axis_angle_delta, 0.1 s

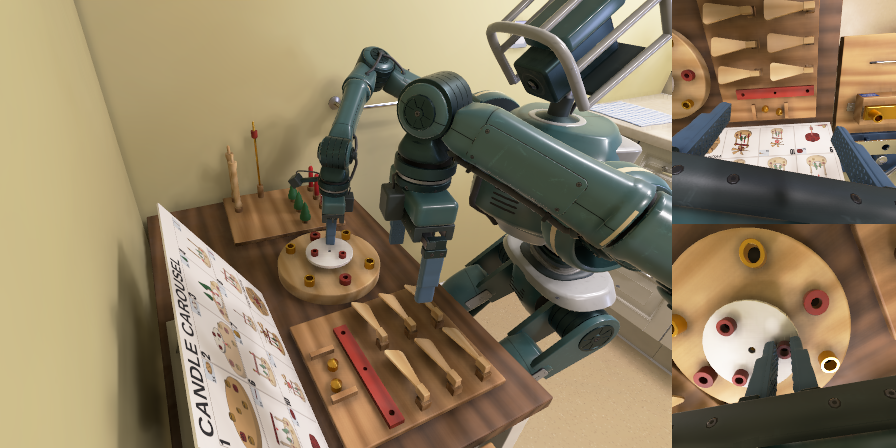R 458 -60 868, 4 0 -100, -11 -99 0, 15. L 400 280 1063, 0 1 -100, 0 100 1, 110. Base. Camera 563 660 1388, -13 -82 -55, -99 15 2

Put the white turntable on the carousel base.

right position: 0.0 0.0 -0.1; gripper: 2.6
base: 0.0 0.0 0.0
